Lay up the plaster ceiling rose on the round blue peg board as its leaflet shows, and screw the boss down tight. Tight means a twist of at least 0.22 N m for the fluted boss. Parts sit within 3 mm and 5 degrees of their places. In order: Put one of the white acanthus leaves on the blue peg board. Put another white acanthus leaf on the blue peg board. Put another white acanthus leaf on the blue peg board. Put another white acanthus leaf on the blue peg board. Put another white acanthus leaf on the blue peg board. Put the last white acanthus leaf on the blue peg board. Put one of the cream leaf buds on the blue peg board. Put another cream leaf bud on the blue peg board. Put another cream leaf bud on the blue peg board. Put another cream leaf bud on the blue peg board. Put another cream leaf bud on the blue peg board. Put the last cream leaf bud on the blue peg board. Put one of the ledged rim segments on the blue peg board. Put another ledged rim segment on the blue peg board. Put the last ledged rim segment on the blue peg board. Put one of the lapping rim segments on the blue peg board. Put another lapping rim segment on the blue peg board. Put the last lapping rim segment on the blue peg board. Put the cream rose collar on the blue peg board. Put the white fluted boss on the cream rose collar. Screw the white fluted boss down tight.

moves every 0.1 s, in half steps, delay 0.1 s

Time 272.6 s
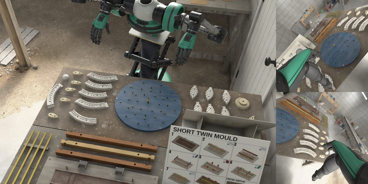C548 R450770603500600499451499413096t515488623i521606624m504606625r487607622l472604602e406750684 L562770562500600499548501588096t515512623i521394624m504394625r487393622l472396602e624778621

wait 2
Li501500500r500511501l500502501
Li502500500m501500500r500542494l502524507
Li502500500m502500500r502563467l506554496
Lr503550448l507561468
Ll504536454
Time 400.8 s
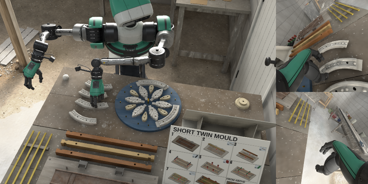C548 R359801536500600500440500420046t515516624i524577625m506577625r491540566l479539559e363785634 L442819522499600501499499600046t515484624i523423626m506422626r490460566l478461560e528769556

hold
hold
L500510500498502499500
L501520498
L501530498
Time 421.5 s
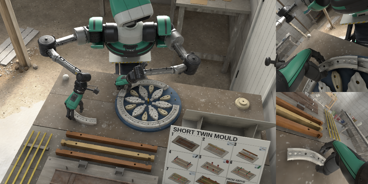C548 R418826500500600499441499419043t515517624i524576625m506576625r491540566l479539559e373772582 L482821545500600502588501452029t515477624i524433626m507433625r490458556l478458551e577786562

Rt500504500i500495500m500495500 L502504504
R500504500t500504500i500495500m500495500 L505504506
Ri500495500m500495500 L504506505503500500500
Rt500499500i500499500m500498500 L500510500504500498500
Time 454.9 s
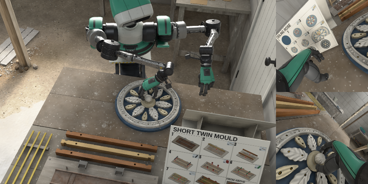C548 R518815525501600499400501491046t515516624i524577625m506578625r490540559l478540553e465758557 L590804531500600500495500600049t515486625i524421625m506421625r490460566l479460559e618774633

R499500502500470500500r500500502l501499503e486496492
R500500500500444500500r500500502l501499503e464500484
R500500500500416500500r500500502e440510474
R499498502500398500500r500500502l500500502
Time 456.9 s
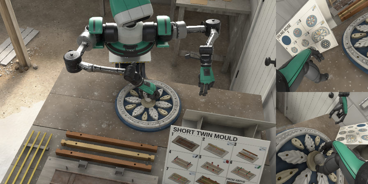C548 R517815524500600498600500508048t515515624i524578625m506578625r490540566l479539559e416775550 L590804531500600500495500600049t515486625i524421625m506421625r490460566l479460559e618774634

R503500500500400500500t500504500i499495500m500495500
R502498501500414500500t500504500i500495500m500495500
R499498502500446500500t500504500m500495500e556492498
R499500502500476503500t500504500i500495500m500495500
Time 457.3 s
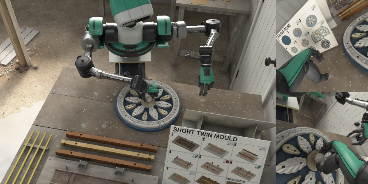C548 R517815524501600499571500570036t515521624i524572625m506572626r490540566l479539559e432780548 L590804531500600500495500600049t515486625i524421625m506421625r490460566l479460559e618774633

Rt500499500i500501500m500497500
Rt500506498i499497499m500496498
R500500500500500500500t501515496i499493498m500493497r500500497l500501498
Rt501522494i499489497m500490496l501500497
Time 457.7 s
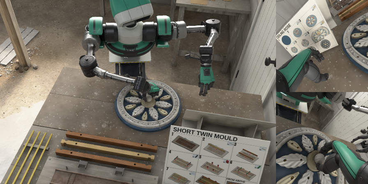C548 R517815525501600499564500577032t516522624i524570625m506569625r490540565l479539559e436778548 L590804531500600500495500600049t515486625i524421625m506421625r490460566l479460559e618774633

Ri499490498r500500497l501501497
R500500500500508500500t500515497i499492499m500492498r500500497l501501497
R498500499500526500500t500513498i499493499m500493498r500500497
R497502498502552501500r500500497l500500498
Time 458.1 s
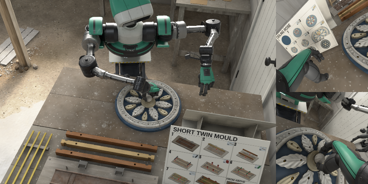C548 R517815524501600499566500575031t515523624i524569625m506569625r490540561l479540555e435779548 L590804531500600500495500600049t515486625i524421625m506421625r490460566l479460559e618774633

R497502498502580501500t501515497m500492497r500500497l500500498e420498505
R497502498500602500500t502517496i498492498m500491497l500500498
R496504499500612500500t502519495i498490497m500490496r500501498l500501498
R497504500500612500500t502520495m500489496e428458518
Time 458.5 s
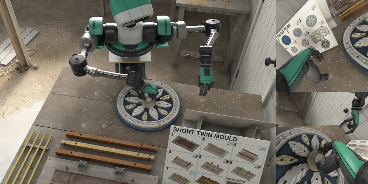C548 R517815524500600499596500527031t515523624i524569625m506569625r490540558l479540553e422778549 L590804531499600500495500600049t515486625i524421625m506421625r490460566l479460559e618774633

R497504500500608500500r499501499
R497504500500604500500r499501499l500501499
R497504500500602500500e498470503
R497504500500602500500
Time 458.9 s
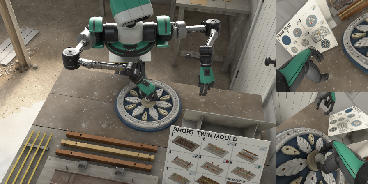C548 R517815524500600500590500455030t515524624i524569625m507569625r490542557l478541551e412769552 L590804531499600500495500600049t515486625i524421625m506421625r490460566l479460559e618774633

R497504500500606500500t503519495r500501499
R497504500499610502500
R499504502499614502500
R499504502500614503500e601478493
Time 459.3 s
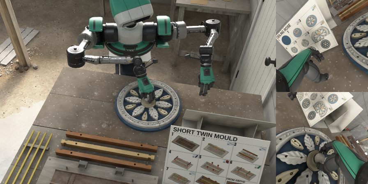C548 R517815524502600500528500404030t516524624i524570625m507569625r490543556l478542551e423763550 L590804531500600500495500600049t515486625i524421625m506421625r490460566l479460559e618774633

R500504500500614503500e608472500
R500504500500614503500
R500502500498614503500e606484514
R500502500500612503500e602490519
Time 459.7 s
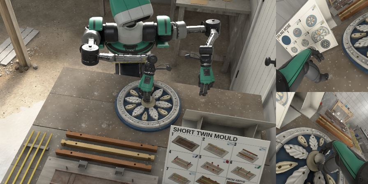C548 R517815525502600500461501408030t515523624i524569625m507569625r490543556l478542551e438760550 L590804531500600500495500600049t515486625i524421625m506421625r490460566l479460559e618774633

R502502501500612503500
R502502501500612503500t502516496i499492498m499492497e586508524
R502502501499600502500t501506499i499497499m500497499e577488530
R503500500499584502500t500499500i500501500m501500500e562476534
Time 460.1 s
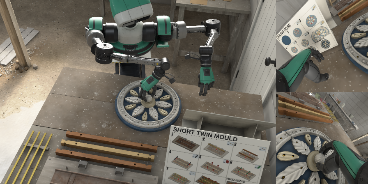C548 R517815525501600500408501461031t515523624i524569625m506569625r490543556l478542551e457760553 L590804531500600500495500600049t515486625i524421625m506421625r490460566l479460559e618774633

R500500500500552500500t501499500m501501500
R500500500t501498500i500502500m500501500
R500500500500504500500t501498500i500502500m500501500
Rt500495500i500505500m500505500r500500501l500500501
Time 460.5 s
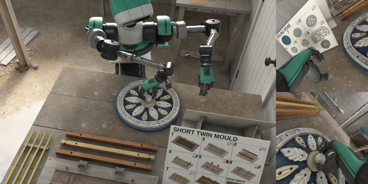C548 R518815525501600499400501491035t515521624i524571625m507571625r490543556l478542551e465758557 L590804531500600500495500600049t515486625i524421625m506421625r490460566l479460559e618774633

Rt500494500i500506500m499508500r500500503l500499504
Rm499506500r500499503l500499503
Rr500498507l501498505
R499500502500490500500l500500503
